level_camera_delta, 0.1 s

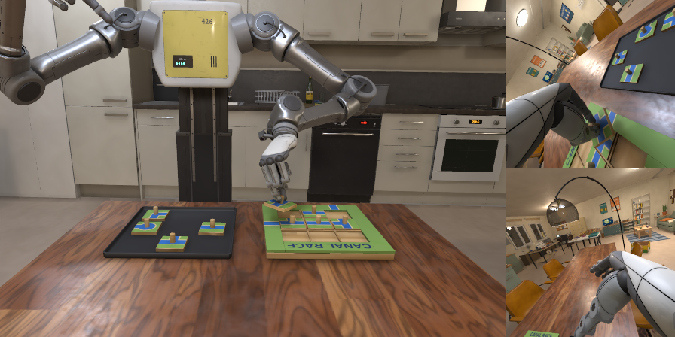R -322 -142 725, 76 62 -18, -14 -12 -98, 104, tips 9 -10 133, 25 112 135, 7 113 135, -11 113 131. L 69 263 758, 22 94 -25, 51 11 86, 1, tips 16 -38 134, 17 -60 136, 7 -48 68, -11 -46 60. Camera 351, 0 25 97, 100 -1 0

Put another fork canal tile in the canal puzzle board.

R500500500500500500500 L555501517500480500499t500488496i502512496m500500500r500500500
